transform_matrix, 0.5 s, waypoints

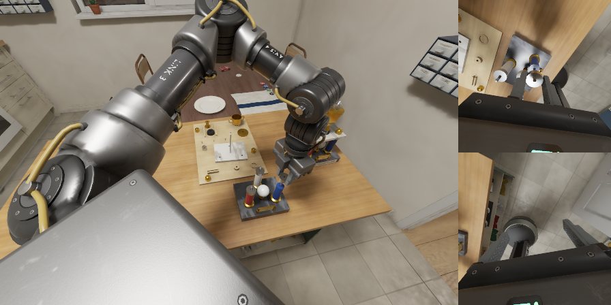R 528 -352 265, 0 0 -100, 0 -100 0, 110. L 463 125 175, 0 0 -100, -38 -92 0, 31. Base. Head 41 48. Camera 110 51 637, 51 44 -74, 65 -76 0
right matrix: 1.000 0.000 -0.001 0.528 0.000 -1.000 0.000 -0.352 -0.001 0.000 -1.000 0.265; gripper: 0.110
left matrix: 0.923 -0.385 -0.001 0.463 -0.385 -0.923 0.000 0.125 -0.001 0.001 -1.000 0.175; gripper: 0.031
base: 0.000 0.000 0.000
head: 0.711 0.834

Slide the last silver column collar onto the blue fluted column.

right matrix: 1.000 0.000 -0.001 0.527 0.000 -1.000 0.000 -0.352 -0.001 0.000 -1.000 0.265
left matrix: 0.923 -0.385 -0.001 0.463 -0.385 -0.923 0.000 0.126 -0.001 0.001 -1.000 0.163; gripper: 0.025
